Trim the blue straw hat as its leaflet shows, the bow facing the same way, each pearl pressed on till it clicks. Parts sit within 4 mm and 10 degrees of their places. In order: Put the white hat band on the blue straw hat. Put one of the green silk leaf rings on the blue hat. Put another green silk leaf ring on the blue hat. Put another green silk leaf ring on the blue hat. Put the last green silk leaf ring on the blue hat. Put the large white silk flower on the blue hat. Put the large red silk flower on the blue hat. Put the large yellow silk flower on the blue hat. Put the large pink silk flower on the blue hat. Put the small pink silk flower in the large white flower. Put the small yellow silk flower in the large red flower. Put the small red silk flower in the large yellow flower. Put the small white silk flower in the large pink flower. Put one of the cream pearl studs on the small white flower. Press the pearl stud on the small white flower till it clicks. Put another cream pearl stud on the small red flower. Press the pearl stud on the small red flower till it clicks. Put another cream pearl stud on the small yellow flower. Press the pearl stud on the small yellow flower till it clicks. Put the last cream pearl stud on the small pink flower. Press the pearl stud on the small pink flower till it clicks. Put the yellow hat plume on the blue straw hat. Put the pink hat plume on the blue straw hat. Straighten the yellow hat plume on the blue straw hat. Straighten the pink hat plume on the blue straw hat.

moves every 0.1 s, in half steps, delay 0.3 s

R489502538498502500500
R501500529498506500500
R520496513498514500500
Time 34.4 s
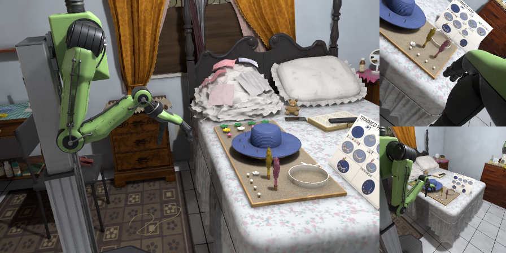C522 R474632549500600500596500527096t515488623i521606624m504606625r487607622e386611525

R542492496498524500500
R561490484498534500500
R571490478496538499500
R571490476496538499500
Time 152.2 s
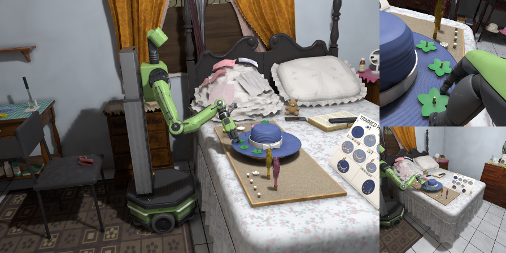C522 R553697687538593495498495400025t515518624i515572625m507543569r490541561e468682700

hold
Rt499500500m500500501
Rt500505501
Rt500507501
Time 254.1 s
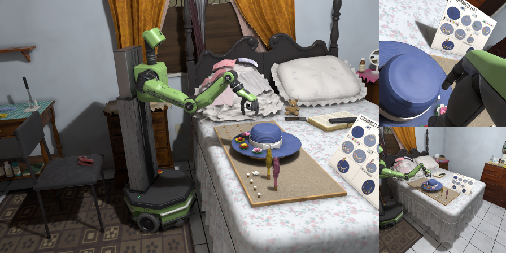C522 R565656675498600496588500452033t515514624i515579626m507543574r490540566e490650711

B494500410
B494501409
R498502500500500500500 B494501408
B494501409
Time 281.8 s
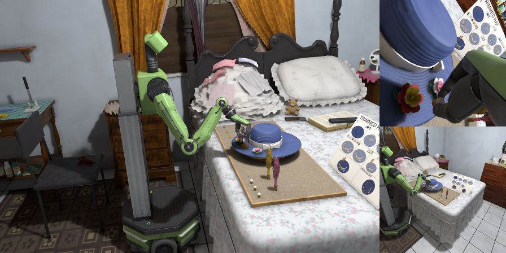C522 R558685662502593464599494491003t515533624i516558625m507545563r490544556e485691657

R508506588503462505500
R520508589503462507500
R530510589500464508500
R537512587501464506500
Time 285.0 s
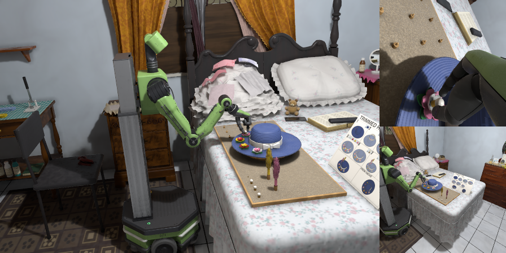C522 R567692707518595473583500556009t515530624i515563626m507544568r490542561e488696698

Rm500500502
hold
Rm500500502
hold
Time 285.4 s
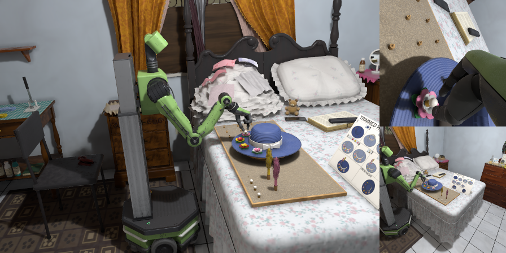C522 R567688707518595473583500555009t515530624i515564626m506544572r490540566e490695698

Rt500505500i500494500m500499501
hold
Ri500494500
Rt500504500i501494500
Rt500504500i501494500
Rt500504500i501494499
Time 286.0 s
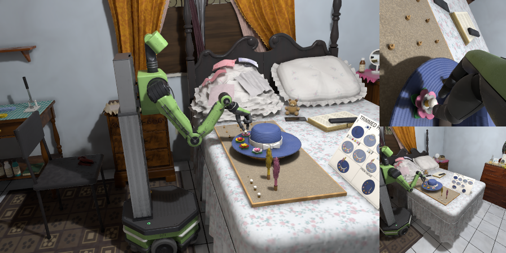C522 R567688707518595473583500555004t515533624i516560626m506544574r490540566e491695698

Rt500504500
Rt500504500
R500504502t500505500i500499500
R500510502t500504499i500497499
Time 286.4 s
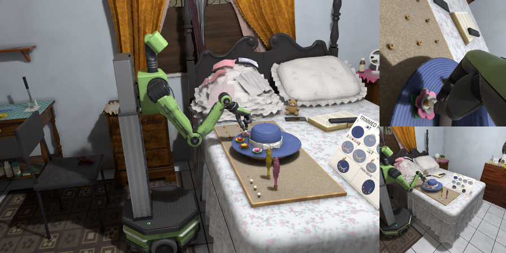C522 R567688707518595473583500555000t515538624i517553626m506543574r490540566e491695698

R500516500t501512495i502487495m500500498r500501498
R500518500t502514494i503484494m500500497r500500497
R498518500t503522490i504477489m500500497
R500524500t504527487i505472486m500500497r500500497
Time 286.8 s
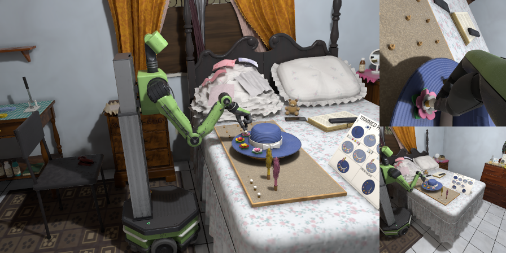C522 R567689707518595473583500555000t515541625i516553626m506543574r490540566e490695698

R500526500t504525488i504474486m500500497r500500497
Rt503520492i503480491m500500497
R499520498t503514495i502485494m500500497r500501497
R499510498t503509497i502491496m500500497r500501498
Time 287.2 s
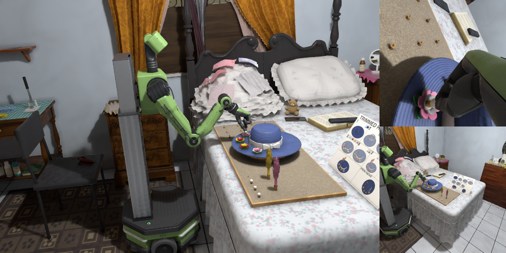C522 R567690707519594473583499555000t514542624i518550625m506544571r490540562e489696698

R499502498t502507498i500493497m500500499r500501500
R498496500t501504499i497498499m500500502r500500502
R498492500m500500504r500500504
Rt502506499i500499500m500500505r500499504
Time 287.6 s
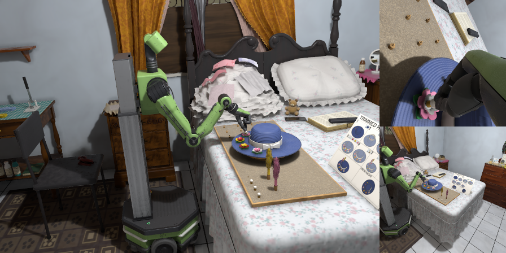C522 R567690707519594473583499555000t514541624i521549625m506544567r490541559e489696698

Ri500499500r500499503
Ri500498499m500500503r500499502
Rt503515495i502487495m500501500r500501500
Rt503518494i503484494m500500498r500501498
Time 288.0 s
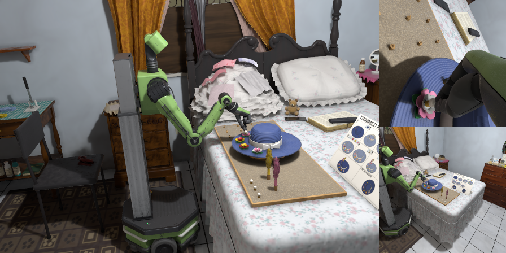C522 R566689707518595473583500555000t514539625i517549625m506543570r490541562e490695698

R499496498500502500500m500500497
R494484488503506497500t502506497i498493497m500499499r500499500
R489470477506514493500t502485501i493512502m500500503r500499503
R480464462509522490500t502475502i493526502m500500504r500499504
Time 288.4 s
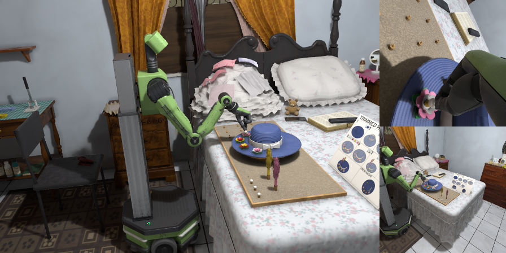C522 R566688707518595473583500555000t514542624i520551626m506544572r490541563e490695698

R477460449509528486500t504477502
R475460441510532484500i497522501
R478462435508532485500i498508499
R482466428505534487500t501499500
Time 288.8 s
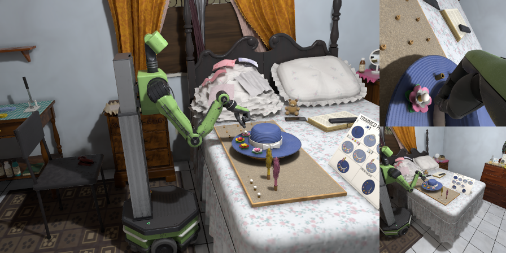C522 R564683703520595474588494547000t511538623i519551626m506543573r490540565e491695694

R488472421503534488500i499499499
R492480412500536490500
R495486406498536491500
R500490403496536493500
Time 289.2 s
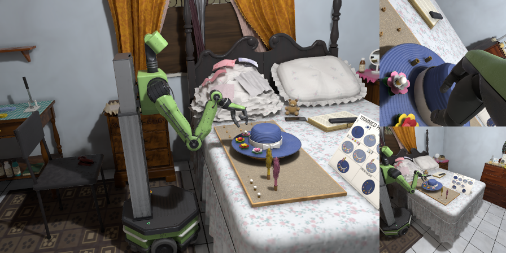C522 R560675690524594475595482526019t514523624i516571626m506544574r490540566e490695681

R502494402495536497500
R503500400494536499500
R503504398494538501500
R503506398496538501500
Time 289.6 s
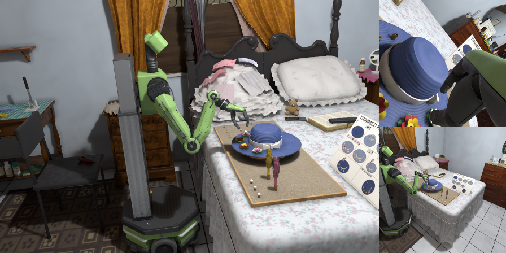C522 R558671671523592468597476501019t515523624i515571625m506544574r490540566e488692662

R503506398495538503500
R503510400495536503500
R501512400495536503500
R501516398495536503500
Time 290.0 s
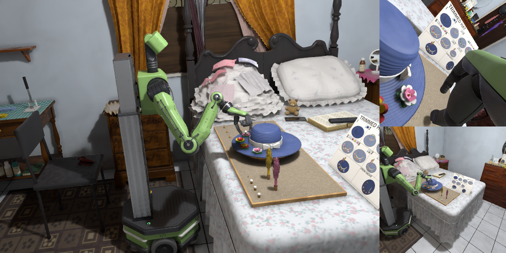C522 R559671650514591460594476477019t515523624i515571625m506544574r490540566e485684645

R502520396498536501500
R500526393498536501500
R500530393498534501500
R500534393498532500500
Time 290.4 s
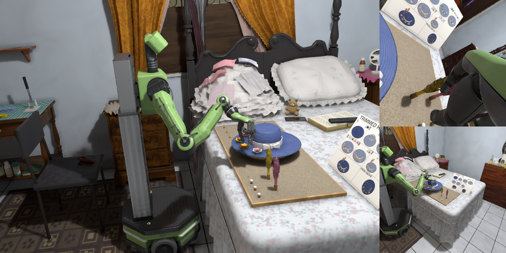C522 R558673630501590456586477454019t515523624i515571625m506544574r490540566e482676633

R502540396499530498500
R503548400501528496500
R504554402503524495500
R507560407504522493500
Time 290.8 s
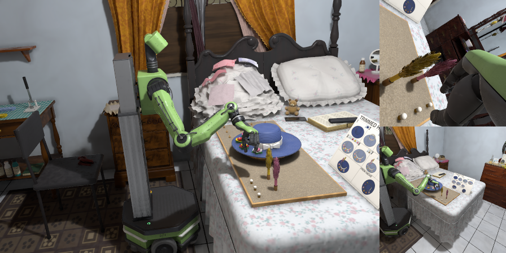C522 R558678608489589456572477434019t515523624i515571625m506544574r490540566e480670626

R507566409504518491500
R509572416507516487500
R510574424508514485500
R508572440508512485500
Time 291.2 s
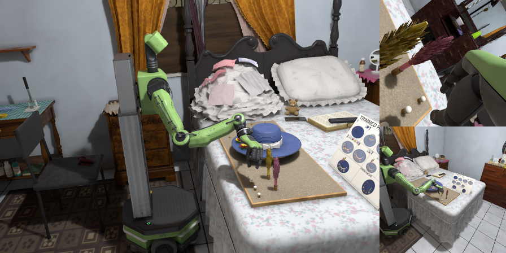C522 R558689588484591461558477422019t515523624i515571625m506544574r490540566e479667624

R506564456507508487500
R505552479504500493500
R503538495501494496500
R502522500
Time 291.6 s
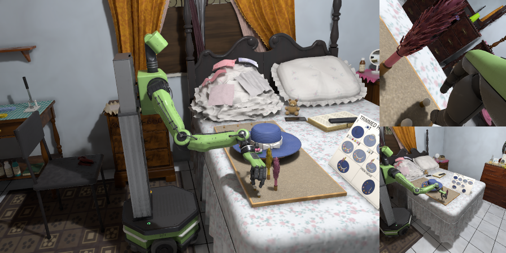C522 R560703572488594467547477415019t515523624i515571625m506544574r490540566e481667625

hold
hold
hold
hold
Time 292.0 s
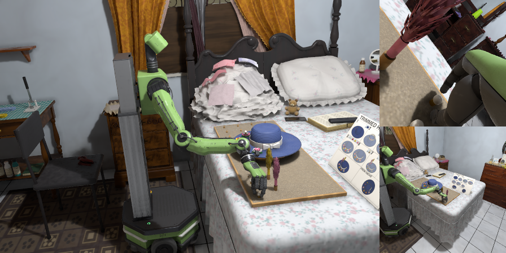C522 R560711569491595469547476415019t515523624i515571625m506544574r490540566e481669626

hold
R503504503
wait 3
R506502499500498500500t501504500i500495500
R508504500500496500500
R508504500t500504500
Rt500503499i500497499
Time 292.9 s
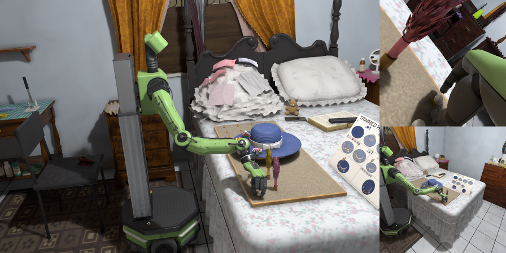C522 R560711569492595469547477415018t514524624i515570625m506544574r490540566e481669626

Rt501512497i502488497m500500498r500501498
Rt502521494i503479493m500500497r500500497
Rt500500501i500500501m500500501r500500501
Rt500497501i499504501m500500502r500500501
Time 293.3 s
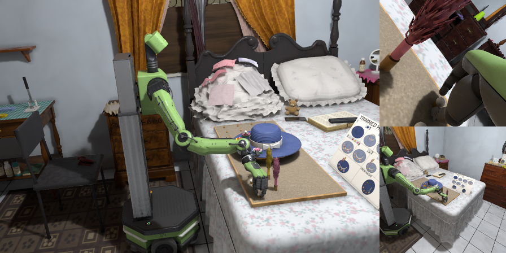C522 R561711569492595469549477416011t515529624i515565625m506544574r490540566e482669627

Rt500501500i500499500m500500499r500500499
Rt501507498i501492498m500500497r500500497
Rt500506498i501493498r500500497
Rt500504499i500497499m500500497r500500497
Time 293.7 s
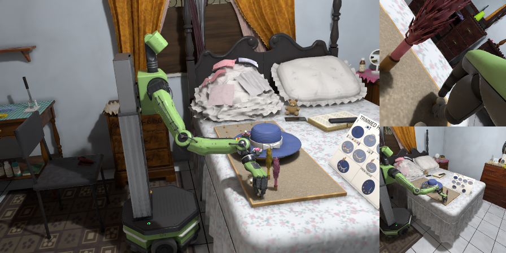C522 R561711569492595469548477416005t515532624i516562625m506543574r490540566e482669627

Rt500505499i500497499m500500497r500500497
Rm500500497
Ri500496499m500500497r500501497
R501500502i501495499m500500497
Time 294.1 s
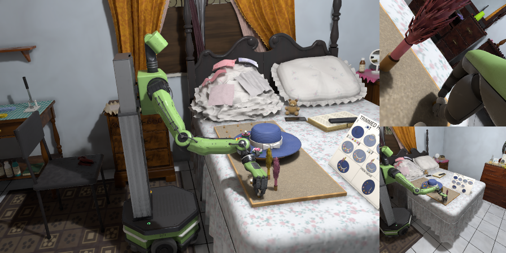C522 R561711569492595469548477416003t515533623i516559624m507544570r490540562e482669627

R498484508500506500500t500506499m500500497r500501497
R492466519500512500500i501494499m500500497r500501498
R479460544500516500500t500507498i501494498m500501498
R465468572500518500500i501493498m500501498r500501499
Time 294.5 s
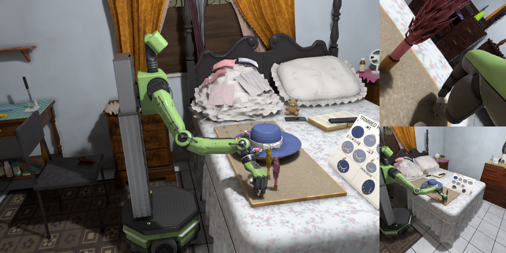C522 R561710569492595469548477416003t515534623i516559624m507544566r490541558e482669627

R454476590500518500500t501508498i501492498r500501499
R451480595500514502500
R451484595501510502500
R453486596t501509497i501491497
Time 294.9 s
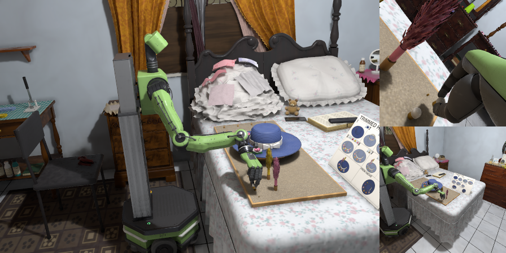C522 R556703580489595470538476411003t515534624i516559625m507545563r490542556e478669625

R456486599501496502500
R458486599501488502500
R465488597502478500500
R474488594502470500500
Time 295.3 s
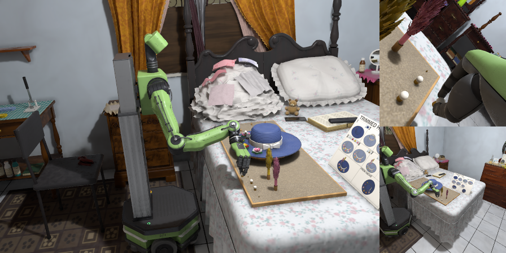C522 R546699599487595470533476409002t515534624i516559625m507545563r490543556e472671624

R482490586501464502500
R488492577501464502500
R494494570500464500500
R497494567500464500500
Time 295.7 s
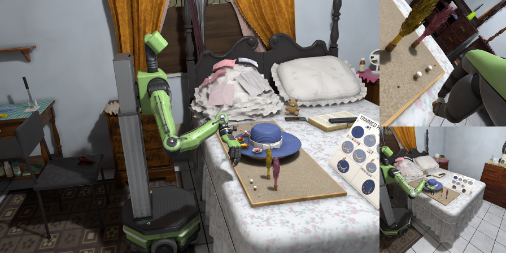C522 R539695618493595469548476416002t515534624i516559625m507545563r490543556e465674624

R501494566500464500500
R503494566500464500500
R507494565500464500500
R509494566500464500500
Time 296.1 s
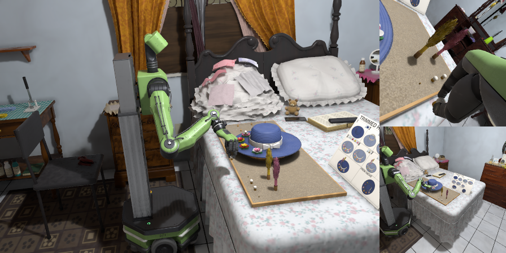C522 R538693631500595468569476431002t515534624i516559625m507545563r490543556e462676625

R513492569500464500500
R515492569500464500500
R520492572500464500500
R523492575500464500500
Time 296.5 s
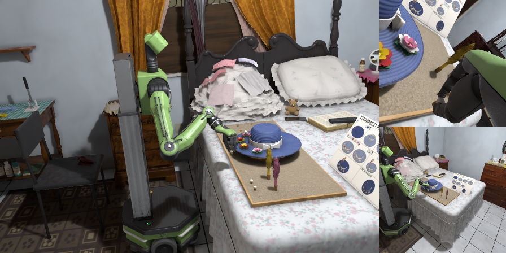C522 R540691644508595469584476451002t515534624i516559625m507545563r490543556e461680629

R529492579500464500500
R530492583500464500500
R533492586502464500500
R533494588500464500500
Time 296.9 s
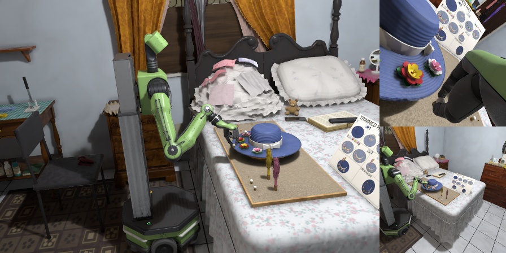C522 R544688658516595472594477474002t515534624i516559625m507545563r490543556e464689639

R533498586500466498500
R530504581500468498500
R524512565500476500500
R516518547500482500500
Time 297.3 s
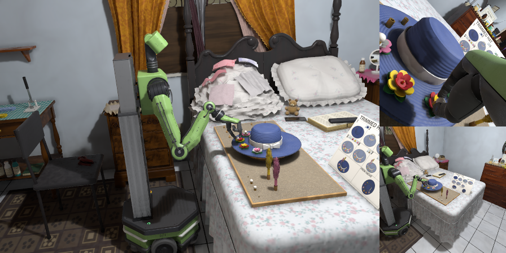C522 R552686675522595477597477498002t515534624i516559625m507545563r490543556e471698658

R508516527
hold
hold
R500502502500500500500
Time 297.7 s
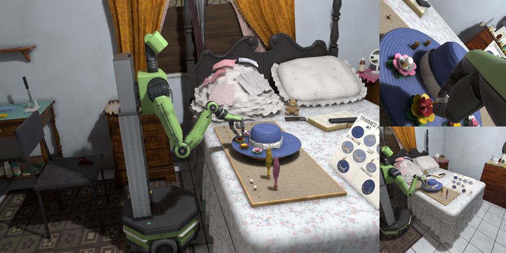C522 R556688687526595481596477514002t515534624i516559625m507545563r490543556e474701673

hold
R497508503
R495514503500498500500
R495520503
R498520501
hold
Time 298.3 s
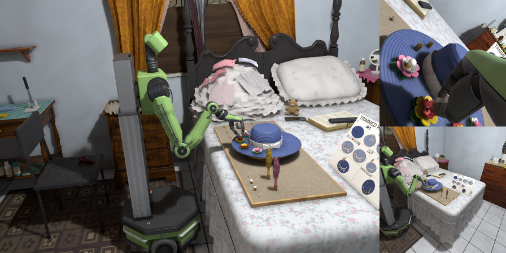C522 R556689688526595481596477515002t515534624i516559625m507545563r490543556e473702675

hold
hold
hold
hold
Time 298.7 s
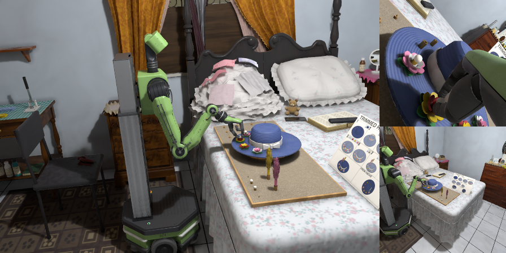C522 R556692688526595482596477516002t515534624i516559625m507545563r490543556e470703675

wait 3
Rt501505499i501495499
Rt500501500i500499500
Rt500498500i500501500
Rt500498500i500502500
hold
